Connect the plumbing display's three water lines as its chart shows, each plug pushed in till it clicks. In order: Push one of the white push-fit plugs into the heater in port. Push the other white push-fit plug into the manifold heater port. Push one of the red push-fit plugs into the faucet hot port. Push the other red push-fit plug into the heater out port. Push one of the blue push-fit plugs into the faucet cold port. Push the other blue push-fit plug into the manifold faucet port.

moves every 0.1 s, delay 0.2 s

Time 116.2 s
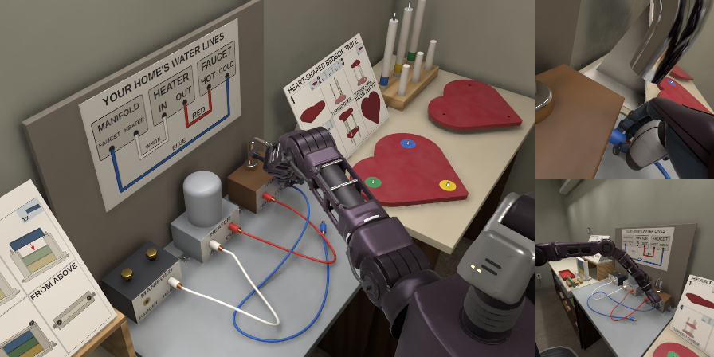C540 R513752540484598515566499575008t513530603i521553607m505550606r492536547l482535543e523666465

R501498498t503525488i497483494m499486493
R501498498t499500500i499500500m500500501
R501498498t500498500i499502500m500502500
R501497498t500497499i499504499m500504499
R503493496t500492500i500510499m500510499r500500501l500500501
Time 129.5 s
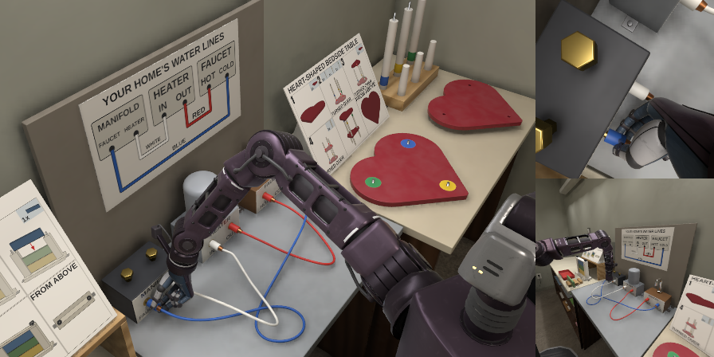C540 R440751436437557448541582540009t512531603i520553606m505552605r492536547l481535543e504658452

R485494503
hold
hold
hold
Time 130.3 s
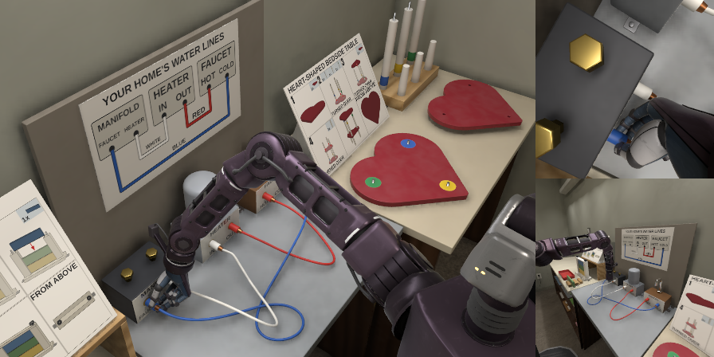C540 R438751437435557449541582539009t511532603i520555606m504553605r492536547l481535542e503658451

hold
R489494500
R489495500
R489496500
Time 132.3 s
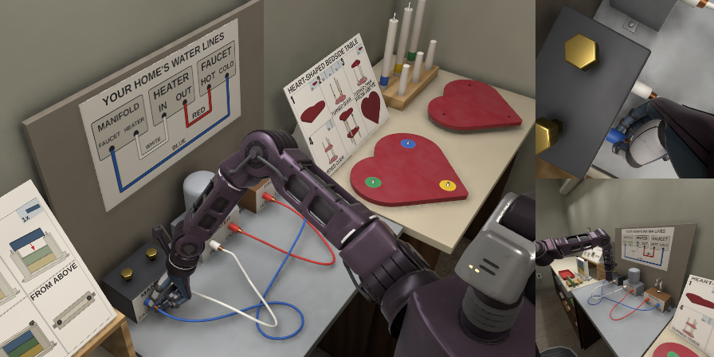C540 R439751436433555451539583540011t514531604i521556606m506553605r492536547l481535542e502656450

R503495497t499488500i499509499m499510499r500500501l500500501
R505490496t499486500i499509498m500512499r500499504l501498504
R508481494t499490500i499504499m500506500r500499503l500499503
R512472491t500496500i499499500m501499500r500499505l501499505
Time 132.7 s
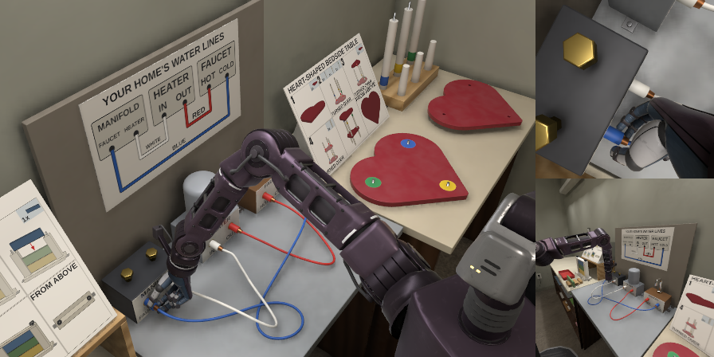C540 R440750435433555451539583541030t513521604i521564605m505563605r492535549l481534544e503654449

R517464487i500496501r500499504
R521461484m500498500r500499504l501499503
R522463484r500500502
R521466484l500500501
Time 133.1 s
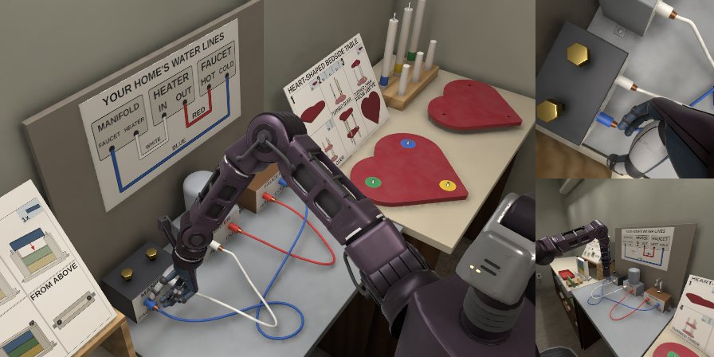C540 R446737431433555451539583540033t513517604i520562606m506562605r492534554l482533549e507640446

R518473486r500500501
R515479488
R511486491
R507491494
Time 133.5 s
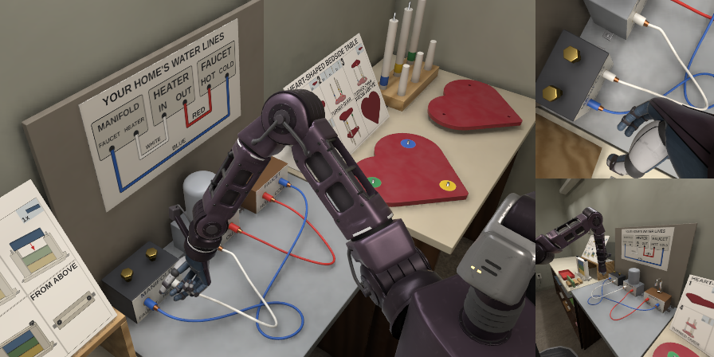C540 R453726426432555451539583540033t513517604i520562606m505562605r492534555l482533550e513629442

R503496496
hold
hold
hold
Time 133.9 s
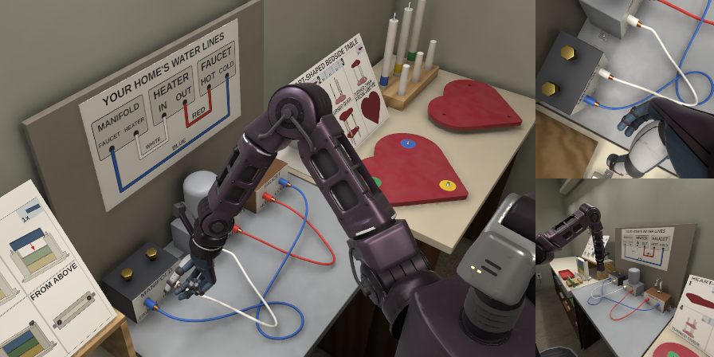C540 R455724425433555451539583540033t513517604i520562606m505562605r492534555l482533550e515626441

hold
hold
hold
hold
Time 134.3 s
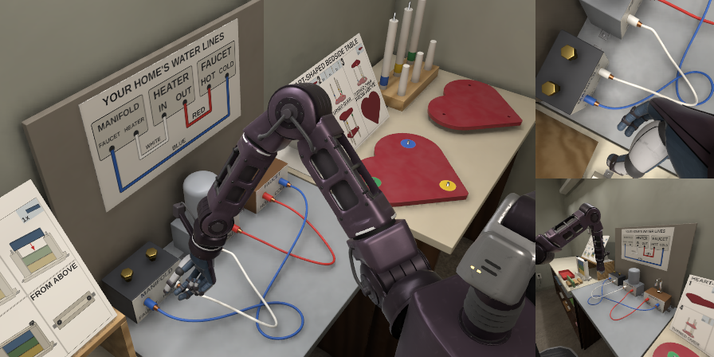C540 R455724425433555451539583540033t513517604i520562606m505562605r492534555l482533550e515626441

hold
hold
hold
hold
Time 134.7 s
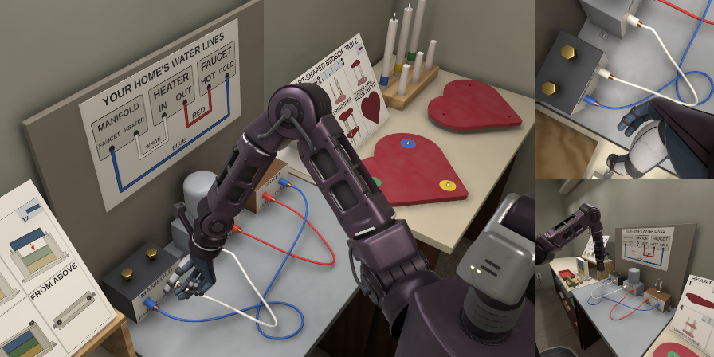C540 R455724425433555451539583540033t513517604i520562606m505562605r492534555l482533550e515626441

done
